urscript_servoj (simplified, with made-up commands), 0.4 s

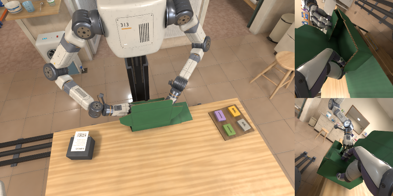R joints -5 47 -37 109 102 -48 -87, 292 -94 883, 0 46 -89, 0 89 46, 47, tips 16 12 125, 24 73 125, 6 75 125, -10 41 60, -21 40 54. L joints -18 36 -33 118 26 -38 -51, 330 121 835, 45 7 -89, -17 98 -1, 0, tips 14 -36 124, 24 -46 124, 6 -49 123, -10 -43 56, -22 -42 51. Torso joints 847. Base. Camera 804 -64 1762, -56 8 -82, 19 98 -4
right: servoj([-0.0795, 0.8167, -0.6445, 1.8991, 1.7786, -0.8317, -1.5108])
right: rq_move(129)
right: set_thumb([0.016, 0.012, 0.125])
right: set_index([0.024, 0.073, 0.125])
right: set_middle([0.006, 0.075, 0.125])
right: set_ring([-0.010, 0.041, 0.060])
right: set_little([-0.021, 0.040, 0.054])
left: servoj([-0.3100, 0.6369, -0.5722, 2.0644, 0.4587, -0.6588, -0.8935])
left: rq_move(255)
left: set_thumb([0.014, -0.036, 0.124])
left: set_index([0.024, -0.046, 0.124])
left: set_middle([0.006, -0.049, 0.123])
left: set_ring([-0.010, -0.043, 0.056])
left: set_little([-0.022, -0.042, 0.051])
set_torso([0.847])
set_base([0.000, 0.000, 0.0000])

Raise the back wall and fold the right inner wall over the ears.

right: servoj([-0.1129, 0.8000, -0.6002, 1.8562, 1.8764, -0.8618, -1.6151])
right: rq_move(156)
right: set_thumb([0.016, 0.018, 0.125])
right: set_index([0.024, 0.070, 0.125])
right: set_middle([0.006, 0.073, 0.125])
right: set_ring([-0.011, 0.041, 0.061])
right: set_little([-0.021, 0.040, 0.056])
left: servoj([-0.3040, 0.6360, -0.5759, 2.0501, 0.4667, -0.6584, -0.8949])
left: set_thumb([0.022, -0.070, 0.107])
left: set_index([0.018, -0.032, 0.117])
left: set_middle([0.004, -0.031, 0.111])
left: set_ring([-0.010, -0.042, 0.056])
left: set_little([-0.021, -0.041, 0.051])
set_base([0.000, 0.000, 0.0001])
